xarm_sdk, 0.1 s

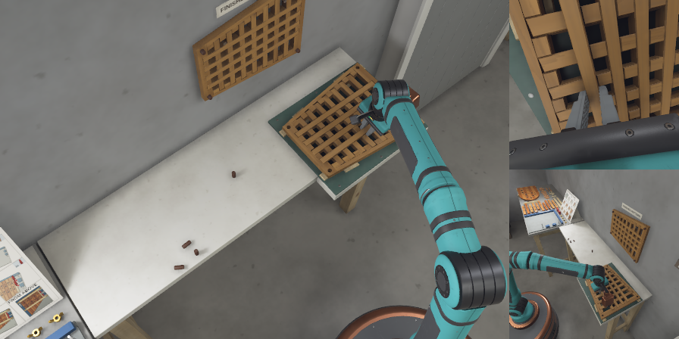R 639 -409 37, 16 -2 -99, 98 -12 16, 17. Camera 268 433 1419, 33 -32 -89, -70 -71 -1
arm.set_servo_cartesian([639.3, -408.5, 37.3, 170.5, 0.0, 82.9])
arm.set_gripper_position(134)

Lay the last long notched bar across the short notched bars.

arm.set_servo_cartesian([639.9, -408.5, 32.7, 177.2, 0.0, 83.0])
arm.set_gripper_position(3)
